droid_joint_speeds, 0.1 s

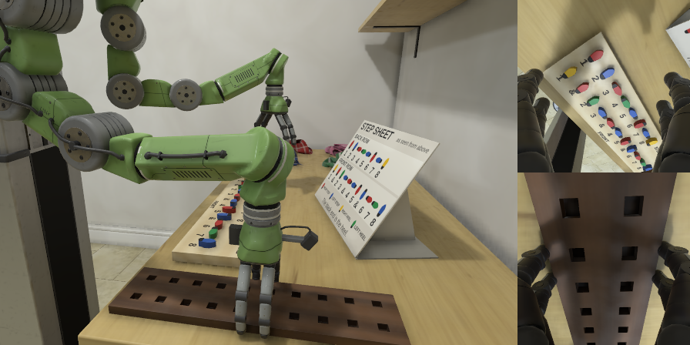R joints 18 -18 68 46 140 118 -137, 468 -322 18, -1 0 -100, -18 -98 0, 114, tips 18 -65 148, 18 65 148, -18 65 147, -18 -65 147. L joints 15 -3 78 41 114 156 -124, 520 312 189, 0 0 -100, 73 -68 0, 126, tips 18 74 147, 18 -74 147, -18 -74 147, -18 74 147. Torso joints 711. Base. Camera 457 -802 379, 1 96 -27, 100 -1 1

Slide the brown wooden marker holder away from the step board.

[-0.02, 0.83, -0.45, -0.49, 0.09, -0.16, 0.11, 0.22, 0.000, 0.000, 0.000, 0.000, 0.000, 0.000, 0.000, 0.000, 0.000, 0.000, 0.000, 0.000, 0.00, -0.01, 0.01, 0.00, 0.00, 0.00, 0.00, 0.00, 0.000, 0.000, 0.000, 0.000, 0.000, 0.000, 0.000, 0.000, 0.000, 0.000, 0.000, 0.000, 0.000, 0.000, 0.000, 0.00]
